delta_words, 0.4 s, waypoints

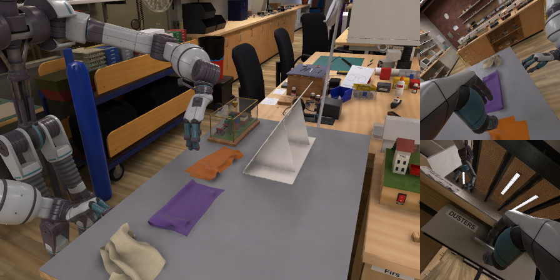R -358 738 868, 78 47 -40, 42 -88 -21, 24, tips 21 36 153, 30 80 155, 6 80 154. L -71 508 1042, 0 100 0, 21 0 98, 42, tips 21 -27 153, 30 -89 155, 6 -89 154. Base. Camera 1506, -1 44 90, 100 3 0

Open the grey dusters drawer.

R up 1 near 1 open 1t500500500i500501500m500500500 L right 0 tipaway 0 open 1t500500500i500500500m500500500 B500500500
